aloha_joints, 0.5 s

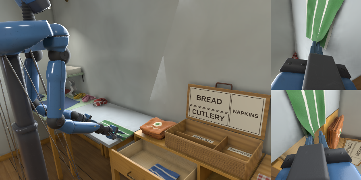R joints -4 -20 86 -30 -13 -58, 448 -213 832, 82 -5 -57, 58 1 82, 22. L joints -18 -19 84 -52 -19 -29, 447 156 830, 82 0 -57, -57 0 -82, 2. Torso joints 814. Base. Camera -356 -1269 1547, 66 71 -27, 72 -69 -7
[-0.318, -0.324, 1.470, -0.904, -0.336, -0.508, 0.02, -0.075, -0.346, 1.495, -0.530, -0.224, -1.015, 0.23, 0.814, 0.000, 0.000, 0.000]

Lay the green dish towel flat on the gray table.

[-0.317, -0.324, 1.470, -0.908, -0.335, -0.504, 0.23, -0.075, -0.347, 1.495, -0.530, -0.223, -1.015, 0.23, 0.814, 0.000, 0.000, 0.000]
